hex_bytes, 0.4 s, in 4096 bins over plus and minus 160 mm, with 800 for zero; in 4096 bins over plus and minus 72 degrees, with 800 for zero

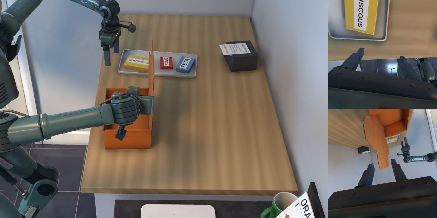R -49 894 1131, 14 48 87, -99 1 16, 44. L -179 1110 1672, 0 100 -2, -25 -1 -97, 90. Base. Camera 1187, 2 64 77, 100 -3 0

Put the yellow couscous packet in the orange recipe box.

80080080080080080099C8008008008008008002DF9AE89F800
